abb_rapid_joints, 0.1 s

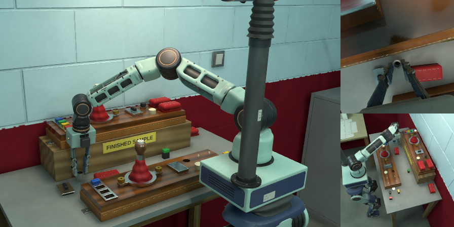R joints -16 66 46 73 -60 58 73, 537 404 53, 17 0 -99, 1 -100 0, 28. Torso joints 399. Base. Camera -780 907 751, 77 -55 -32, -57 -82 3
MoveAbsJ [-16.3,66.1,46.4,72.7,-59.9,58.0,73.4], vmax, fine, tool0;
g_MoveTo 28.4;
Set_torso [398.7];
Set_base [0.0,0.0,0.0];

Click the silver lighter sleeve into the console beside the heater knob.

MoveAbsJ [-15.8,65.0,46.7,73.5,-59.4,58.3,73.3], vmax, fine, tool0;
g_MoveTo 19.9;
Set_base [-0.1,0.2,0.0];
